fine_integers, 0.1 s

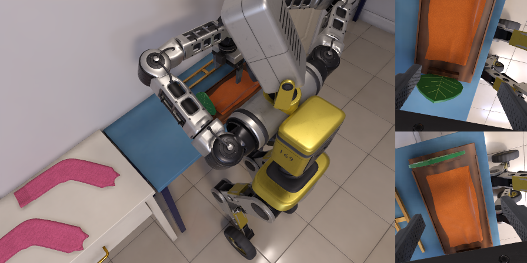R 310 -253 1000, 0 1 -100, -100 2 0, 100. L 314 -76 1001, 0 -1 -100, -100 1 0, 100. Base. Camera -206 489 1796, 43 -32 -84, -69 -72 -8
31043,-25330,100011,-21984,22388,61,9973,31430,-7550,100097,22035,-22357,85,10039,0,0,0

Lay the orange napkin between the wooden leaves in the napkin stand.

31145,-25315,100267,-21996,22397,56,9973,31528,-7550,100297,22048,-22357,88,10038,-1,1,2
